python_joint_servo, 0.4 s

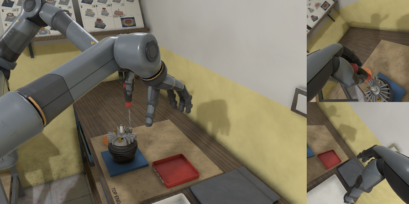R joints 69 111 -45 119 112 -65 13, 516 -337 417, 0 1 -100, 94 35 0, 96, tips 17 -13 122, 29 106 123, 6 107 125, -18 107 121. L joints 138 31 -114 96 115 -90 136, 550 12 351, 0 1 -100, -43 -90 0, 25, tips 17 -27 124, 25 -67 124, 6 -70 125, -13 -42 57. Torso joints 723. Base. Camera 223 -862 738, 40 81 -43, 89 -45 -2
right.servo_j([1.197, 1.945, -0.781, 2.079, 1.948, -1.129, 0.219])
right.gripper.move(0.096)
right.move_thumb(0.017, -0.013, 0.122)
right.move_index(0.029, 0.106, 0.123)
right.move_middle(0.006, 0.107, 0.125)
right.move_ring(-0.018, 0.107, 0.121)
left.servo_j([2.404, 0.548, -1.982, 1.679, 2.010, -1.569, 2.375])
left.gripper.move(0.025)
left.move_thumb(0.017, -0.027, 0.124)
left.move_index(0.025, -0.067, 0.124)
left.move_middle(0.006, -0.070, 0.125)
left.move_ring(-0.013, -0.042, 0.057)
torso.move(0.723)
base.move(0.000, 0.000, 0.000)

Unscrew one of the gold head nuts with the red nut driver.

right.servo_j([1.196, 1.940, -0.781, 2.075, 1.946, -1.131, 0.218])
right.move_index(0.029, 0.106, 0.124)
left.servo_j([2.387, 0.912, -1.997, 2.070, 1.569, -1.074, 1.726])
left.gripper.move(0.040)
left.move_thumb(0.017, -0.017, 0.124)
left.move_index(0.026, -0.074, 0.124)
left.move_middle(0.006, -0.077, 0.125)
left.move_ring(-0.013, -0.040, 0.062)
